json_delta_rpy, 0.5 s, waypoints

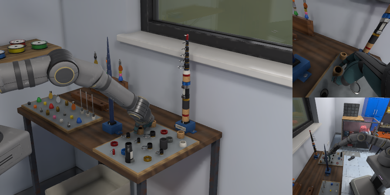R 590 -260 31, 18 48 -86, 94 -35 0, 21, tips 13 16 105, 13 63 106, 5 37 62. Base. Camera -677 -905 748, 83 41 -38, 43 -90 -2

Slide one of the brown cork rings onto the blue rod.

{"arm": {"position": {"x": 0.0, "y": 0.1, "z": 0.1}, "grip": 0.00, "thumb": {"thumb_x": 0.1, "thumb_y": 9.4, "thumb_z": -1.3}, "index": {"index_x": 0.5, "index_y": -9.9, "index_z": -1.2}, "middle": {"middle_x": 0.0, "middle_y": -0.2, "middle_z": 0.3}}, "base": {"forward": -0.1, "left": 0.1, "turn_left": 0.0}}
